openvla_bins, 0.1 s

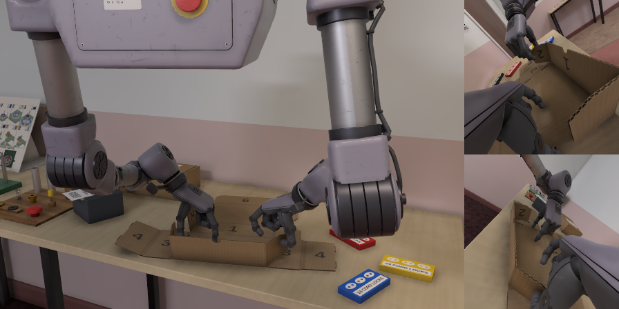R 94 201 1062, -8 93 37, -72 -31 62, 29, tips 16 16 109, 24 77 110, 5 44 74, -11 40 66, -27 38 59. L -85 209 1169, 2 96 27, -98 -3 18, 50, tips 17 -1 124, 24 -89 126, 5 -44 69, -11 -41 61, -27 -38 56. Base. Camera 533, -1 -96 -27

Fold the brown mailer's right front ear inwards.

118 129 131 127 116 125 76 128 128 128 128 128 128 128 128 128 128 128 128 128 128 128 128 128 128 128 128 128 122 128 128 128 128 128 128 128 128 128 128 128 128 128 128 128 128 128 128
